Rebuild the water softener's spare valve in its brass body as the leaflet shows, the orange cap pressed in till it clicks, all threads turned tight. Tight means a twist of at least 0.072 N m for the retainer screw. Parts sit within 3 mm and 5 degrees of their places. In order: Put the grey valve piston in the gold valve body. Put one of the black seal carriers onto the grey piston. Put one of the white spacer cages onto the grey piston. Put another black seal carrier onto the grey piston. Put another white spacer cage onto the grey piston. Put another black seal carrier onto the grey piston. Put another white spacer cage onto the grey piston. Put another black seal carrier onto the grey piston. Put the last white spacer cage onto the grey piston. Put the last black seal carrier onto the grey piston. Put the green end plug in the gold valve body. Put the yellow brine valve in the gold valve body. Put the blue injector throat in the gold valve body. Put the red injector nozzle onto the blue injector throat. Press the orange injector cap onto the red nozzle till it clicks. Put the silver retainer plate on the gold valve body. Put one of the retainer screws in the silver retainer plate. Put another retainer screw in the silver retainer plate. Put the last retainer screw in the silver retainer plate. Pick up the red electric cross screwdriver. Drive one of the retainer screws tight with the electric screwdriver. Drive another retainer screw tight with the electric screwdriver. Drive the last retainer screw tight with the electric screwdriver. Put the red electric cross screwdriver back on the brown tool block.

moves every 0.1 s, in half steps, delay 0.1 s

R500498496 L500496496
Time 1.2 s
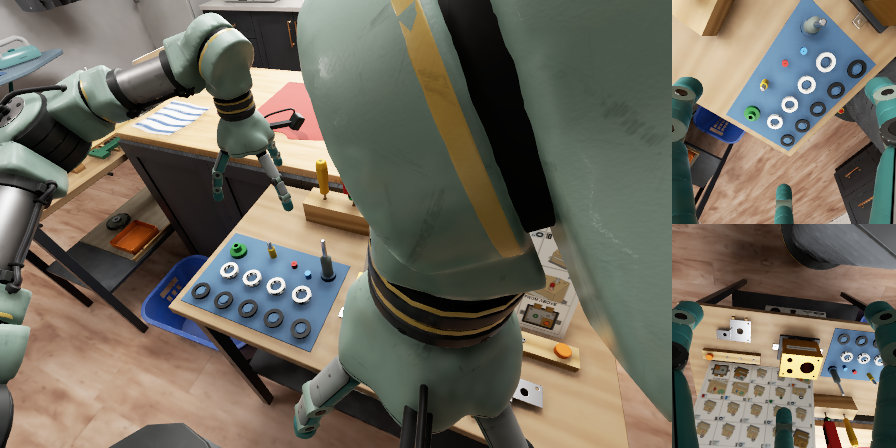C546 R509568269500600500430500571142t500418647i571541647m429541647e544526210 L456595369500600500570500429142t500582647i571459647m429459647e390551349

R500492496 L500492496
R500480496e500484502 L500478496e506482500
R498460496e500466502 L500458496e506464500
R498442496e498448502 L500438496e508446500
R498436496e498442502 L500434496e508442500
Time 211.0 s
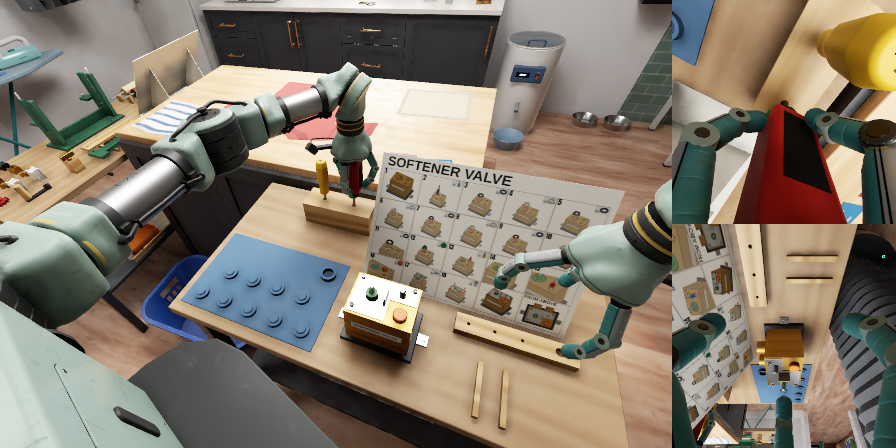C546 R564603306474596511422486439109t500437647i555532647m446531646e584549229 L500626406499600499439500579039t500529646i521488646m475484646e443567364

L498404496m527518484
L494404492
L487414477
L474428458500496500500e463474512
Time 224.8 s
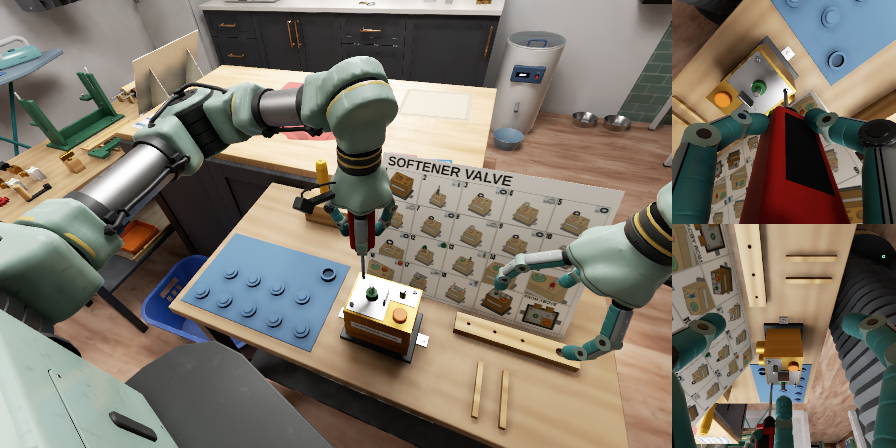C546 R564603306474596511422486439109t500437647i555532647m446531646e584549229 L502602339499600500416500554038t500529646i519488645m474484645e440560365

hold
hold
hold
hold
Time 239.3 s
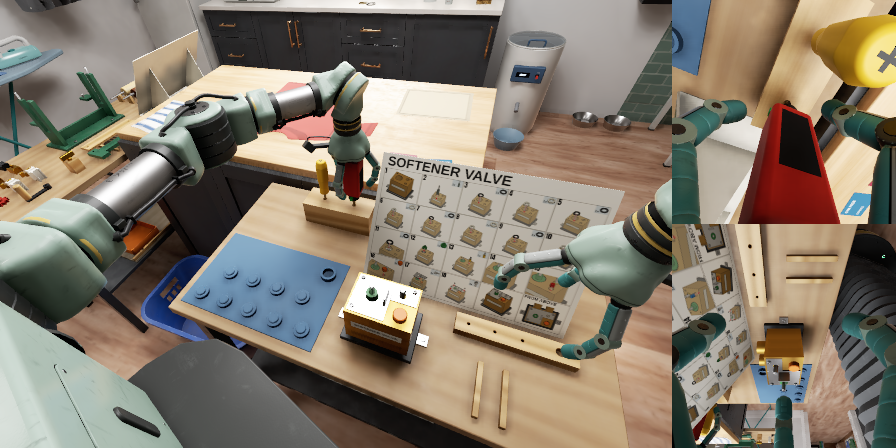C546 R564603306474596511422486439109t500437647i555532647m446531646e584548229 L499625405500600501448499585073t500545647i538477647m461478646e438565366

L498402498
L496400496
L496402496
L497406490
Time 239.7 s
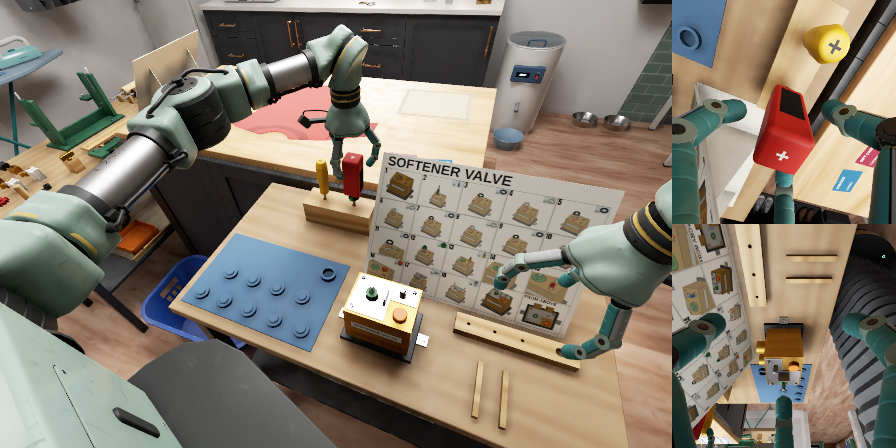C546 R564603306474596511422486439109t500437647i555532647m446531646e584548229 L499609405500600501448499585074t500545647i539477647m461478646e438555366

L495424478
L492442458e490478501
L490464433
L487474415
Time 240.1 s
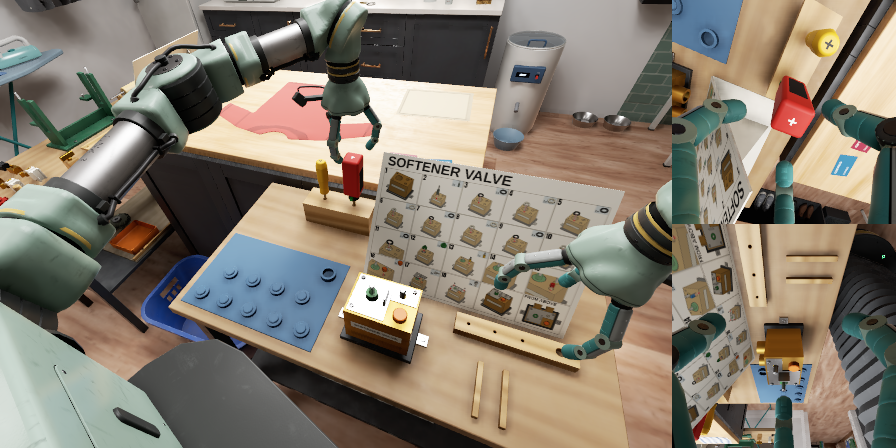C546 R564603306474596511422486439109t500437647i555532647m446531646e584548229 L498597401500600501448499585074t500545647i539477647m461478646e437547365

L487484415
L488488429
L492492458
L495496480
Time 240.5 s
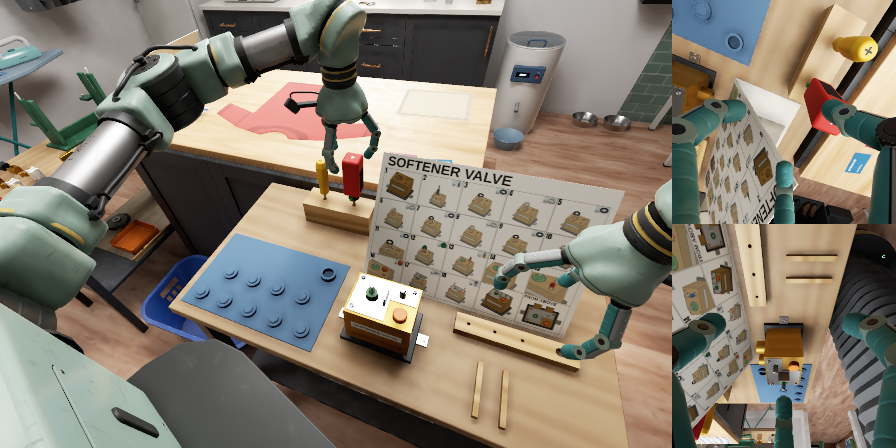C546 R564603306474596511422486439109t500437647i555532647m446531646e584548229 L497594388500600502448499585074t500545647i539477647m461478646e430547367

hold
hold
L498498498
hold
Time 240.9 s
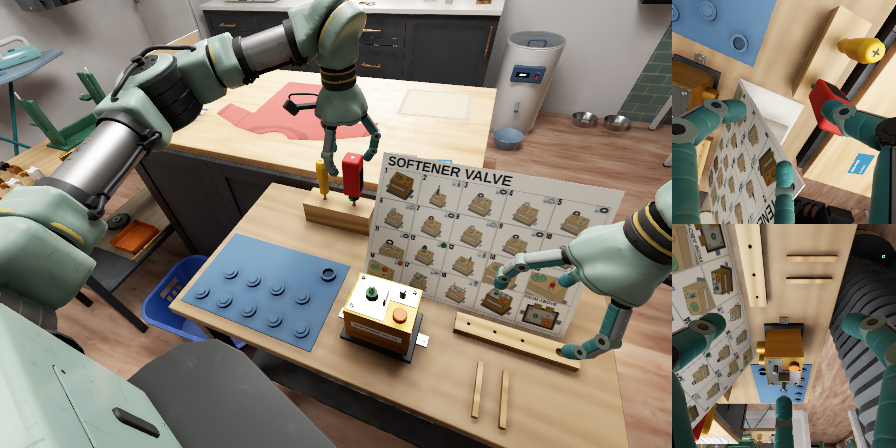C546 R564603306474596511422486439109t500437647i555532647m446531646e584548229 L497594387500600501448499585074t500545647i539477647m461478646e429547367

hold
hold
hold
hold
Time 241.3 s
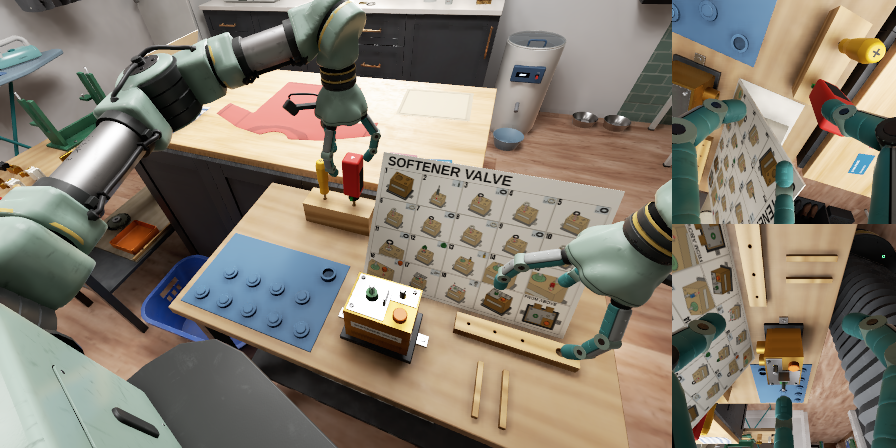C546 R564603306474596511422486439109t500437647i555532647m446531646e584548229 L497594386500600501448499585074t500545647i539477647m461478646e429547367

hold
hold
hold
hold
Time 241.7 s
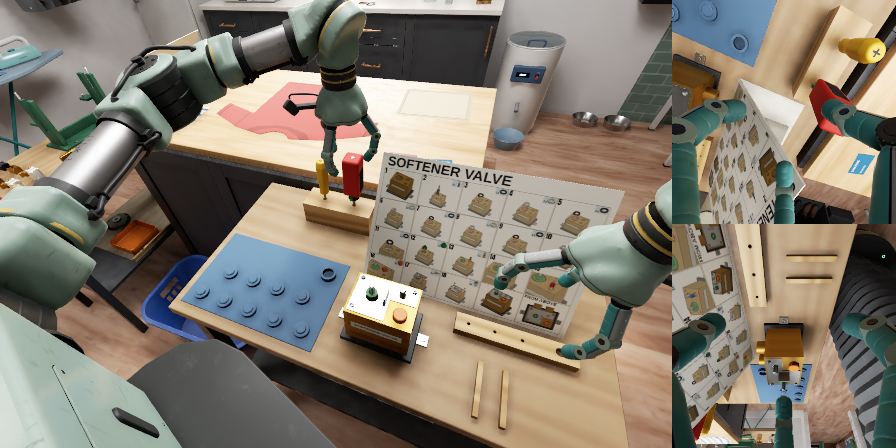C546 R564603306474596511422486439109t500437647i555532647m446531646e584548229 L497594386500600501448499585074t500545647i539477647m461478646e429547367

done
